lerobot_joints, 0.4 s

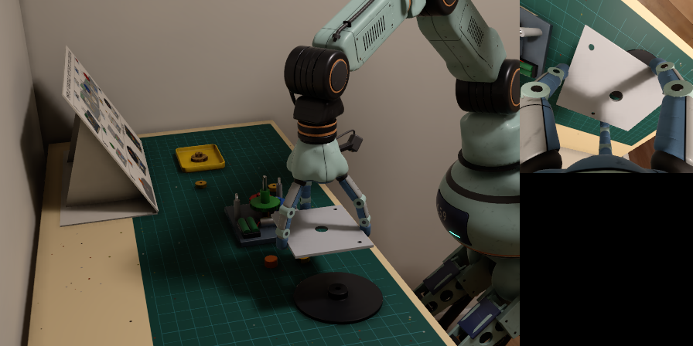R joints -37 35 66 -7 71 -51, 471 357 100, -1 0 -100, 1 100 0, 128, tips 0 -65 149, 67 35 148, -67 35 148. Torso joints 187. Base. Camera 779 1306 621, -20 -90 -40, -97 23 -3
{"j1.pos": -37.2, "j2.pos": 34.7, "j3.pos": 65.9, "j4.pos": -6.8, "j5.pos": 71.4, "j6.pos": -50.8, "grip.pos": 90, "thumb_x.pos": 0.0, "thumb_y.pos": -65.4, "thumb_z.pos": 149.0, "index_x.pos": 67.0, "index_y.pos": 34.6, "index_z.pos": 147.6, "middle_x.pos": -67.3, "middle_y.pos": 34.9, "middle_z.pos": 147.8, "t1.pos": 187.5, "forward.pos": 0.0, "left.pos": 0.0, "turn_left.pos": 0.0}

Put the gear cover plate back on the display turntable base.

{"j1.pos": -28.7, "j2.pos": 27.1, "j3.pos": 73.3, "j4.pos": -5.5, "j5.pos": 70.9, "j6.pos": -59.5, "grip.pos": 80, "thumb_x.pos": 0.0, "thumb_y.pos": -55.6, "thumb_z.pos": 149.9, "index_x.pos": 40.0, "index_y.pos": 26.6, "index_z.pos": 151.6, "middle_x.pos": -40.8, "middle_y.pos": 27.3, "middle_z.pos": 151.8, "t1.pos": 187.5, "forward.pos": 0.0, "left.pos": 0.0, "turn_left.pos": 0.0}
